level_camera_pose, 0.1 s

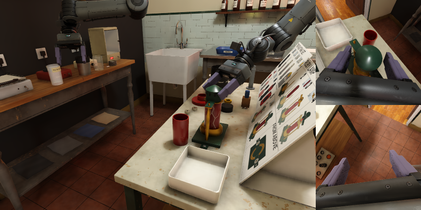R -388 164 887, 12 82 -56, -98 0 -21, 94. L 185 239 647, -75 58 -31, -38 0 92, 76. Base. Camera 415, -2 40 91, 100 4 0
R403541472512582444402500479094 L546560412425558469462500592076 B500500500

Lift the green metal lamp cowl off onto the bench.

L546562412425558469462500592052
